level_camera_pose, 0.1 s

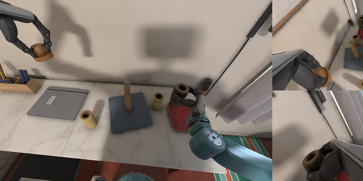R 189 376 309, -49 26 83, 86 0 51, 47, tips 15 15 124, 20 76 125, 4 77 126. L -290 180 314, 0 100 0, -49 0 -87, 26, tips 15 -26 124, 21 -66 125, 4 -69 125. Base. Head 5 50. Camera 582, 0 77 64, 100 0 0
R547594327451526583586500551047t500500500i500500500m500500500 L427545329500600500451500413026t500500500i500500500m500500500 B500500500 E500500

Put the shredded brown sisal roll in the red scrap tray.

R557604326455526586589500546031t504540488i500475493m501482495 L427545329500600500451500413011t502473490i499516495m501512495
